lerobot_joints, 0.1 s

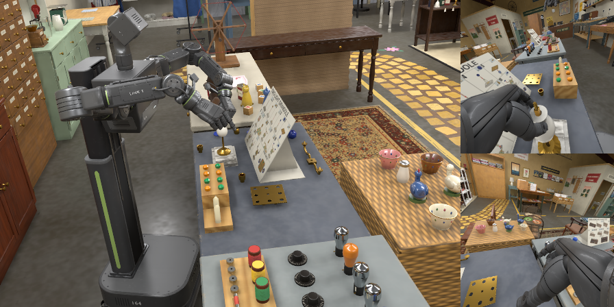R joints 3 112 9 111 99 -49 65, 502 -359 399, 21 44 -87, 90 -44 0, 53, tips 12 -5 104, 12 84 105, 5 37 62, -8 34 55, -18 33 50. L joints 95 74 -110 125 110 -37 0, 383 157 179, -32 -33 -89, -71 71 -1, 10, tips 12 -25 104, 12 -59 105, 6 -38 53, -9 -35 47, -18 -35 43. Torso joints 703. Base. Camera 779 -1612 961, -18 87 -46, 98 17 -7
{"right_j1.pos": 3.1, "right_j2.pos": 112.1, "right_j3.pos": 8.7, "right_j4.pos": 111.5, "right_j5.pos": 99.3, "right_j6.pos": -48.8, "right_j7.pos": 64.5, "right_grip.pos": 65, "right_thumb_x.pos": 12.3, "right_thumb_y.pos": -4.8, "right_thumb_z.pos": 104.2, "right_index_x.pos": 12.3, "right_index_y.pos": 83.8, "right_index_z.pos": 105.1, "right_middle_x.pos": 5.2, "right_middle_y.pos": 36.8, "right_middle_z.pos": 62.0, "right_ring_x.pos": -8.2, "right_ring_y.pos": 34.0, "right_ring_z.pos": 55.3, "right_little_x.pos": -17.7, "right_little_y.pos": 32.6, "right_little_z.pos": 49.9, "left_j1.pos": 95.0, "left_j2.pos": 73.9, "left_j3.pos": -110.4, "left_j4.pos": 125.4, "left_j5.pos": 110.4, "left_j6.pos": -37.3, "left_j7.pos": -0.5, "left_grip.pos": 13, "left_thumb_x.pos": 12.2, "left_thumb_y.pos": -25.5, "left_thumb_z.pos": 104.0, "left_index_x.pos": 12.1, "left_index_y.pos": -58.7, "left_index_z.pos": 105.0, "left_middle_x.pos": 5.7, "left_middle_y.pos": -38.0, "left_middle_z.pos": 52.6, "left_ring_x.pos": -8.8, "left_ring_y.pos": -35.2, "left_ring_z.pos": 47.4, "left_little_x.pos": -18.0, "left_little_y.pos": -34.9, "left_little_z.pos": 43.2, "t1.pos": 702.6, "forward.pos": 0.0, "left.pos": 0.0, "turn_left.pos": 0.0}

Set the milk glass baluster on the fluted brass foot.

{"right_j1.pos": 3.1, "right_j2.pos": 112.1, "right_j3.pos": 8.7, "right_j4.pos": 111.4, "right_j5.pos": 99.4, "right_j6.pos": -48.8, "right_j7.pos": 64.5, "right_grip.pos": 65, "right_thumb_x.pos": 12.1, "right_thumb_y.pos": -5.3, "right_thumb_z.pos": 104.2, "right_index_x.pos": 11.7, "right_index_y.pos": 83.0, "right_index_z.pos": 105.0, "right_middle_x.pos": 5.2, "right_middle_y.pos": 36.9, "right_middle_z.pos": 61.2, "right_ring_x.pos": -8.3, "right_ring_y.pos": 34.0, "right_ring_z.pos": 55.3, "right_little_x.pos": -18.0, "right_little_y.pos": 33.1, "right_little_z.pos": 49.4, "left_j1.pos": 91.4, "left_j2.pos": 72.2, "left_j3.pos": -113.6, "left_j4.pos": 123.4, "left_j5.pos": 108.7, "left_j6.pos": -32.3, "left_j7.pos": -3.4, "left_grip.pos": 0, "left_thumb_x.pos": 15.7, "left_thumb_y.pos": -49.6, "left_thumb_z.pos": 94.1, "left_index_x.pos": 16.0, "left_index_y.pos": -34.0, "left_index_z.pos": 96.2, "left_middle_x.pos": 5.7, "left_middle_y.pos": -38.1, "left_middle_z.pos": 52.5, "left_ring_x.pos": -9.0, "left_ring_y.pos": -35.4, "left_ring_z.pos": 47.1, "left_little_x.pos": -17.7, "left_little_y.pos": -34.9, "left_little_z.pos": 43.1, "t1.pos": 702.1, "forward.pos": 0.0, "left.pos": 0.0, "turn_left.pos": 0.0}
